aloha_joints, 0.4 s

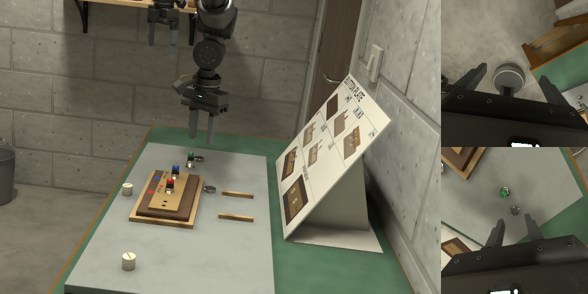R joints 81 47 -121 91 -53 -7 -61, 479 -393 83, 0 0 -100, -26 97 0, 42. L joints 63 -14 5 30 -73 -101 83, 651 54 220, 0 0 -100, 0 -100 0, 110. Torso joints 945. Base. Camera -313 -1330 498, 64 69 -34, 76 -64 11
[1.101, -0.239, 0.086, 0.519, -1.279, -1.763, 1.449, 1.00, 1.417, 0.817, -2.112, 1.596, -0.917, -0.122, -1.066, 0.38, 0.945, 0.000, 0.000, 0.000]

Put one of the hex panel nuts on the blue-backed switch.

[1.101, -0.239, 0.087, 0.520, -1.281, -1.765, 1.451, 1.00, 1.342, 0.783, -2.114, 1.518, -0.856, -0.128, -1.100, 0.38, 0.945, 0.000, 0.000, 0.000]
